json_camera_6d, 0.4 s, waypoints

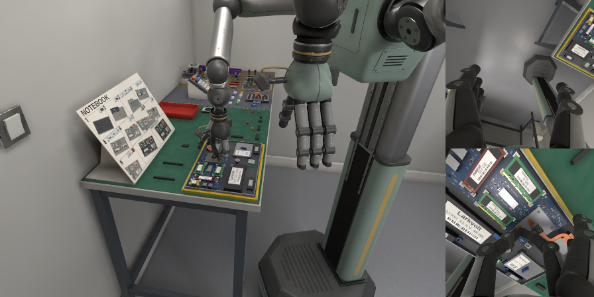R -14 23 1052, 0 86 52, -65 -39 65, 0, tips 0 -7 145, 23 91 138, 0 7 147, -23 91 138. L 142 -20 534, 0 86 52, -17 -51 84, 126, tips 0 76 145, 23 -74 147, 0 -74 147, -23 -74 147. Base. Camera 620, 0 -85 -52
{"right": {"position": [-0.014, 0.023, 1.052], "rotation": [-0.757, 0.336, -0.560, -0.653, -0.393, 0.647], "gripper": 0.000, "thumb": [0.000, -0.007, 0.145], "index": [0.023, 0.091, 0.138], "middle": [0.000, 0.007, 0.147], "ring": [-0.023, 0.091, 0.138]}, "left": {"position": [0.142, -0.020, 0.534], "rotation": [-0.985, 0.088, -0.149, -0.173, -0.511, 0.842], "gripper": 0.126, "thumb": [0.000, 0.076, 0.145], "index": [0.023, -0.074, 0.147], "middle": [0.000, -0.074, 0.147], "ring": [-0.023, -0.074, 0.147]}, "base": [0.000, 0.000, 0.000]}

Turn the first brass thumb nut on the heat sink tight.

{"right": {"position": [-0.014, 0.034, 1.058], "rotation": [-0.971, 0.125, -0.202, -0.238, -0.506, 0.829], "gripper": 0.000, "thumb": [0.000, -0.004, 0.144], "index": [0.023, 0.091, 0.138], "middle": [0.000, 0.002, 0.144], "ring": [-0.023, 0.091, 0.137]}, "left": {"position": [0.142, -0.020, 0.535], "rotation": [-0.986, 0.084, -0.142, -0.166, -0.514, 0.842], "gripper": 0.126, "thumb": [0.000, 0.076, 0.145], "index": [0.023, -0.074, 0.147], "middle": [0.000, -0.074, 0.147], "ring": [-0.023, -0.074, 0.147]}, "base": [0.001, 0.000, 0.000]}
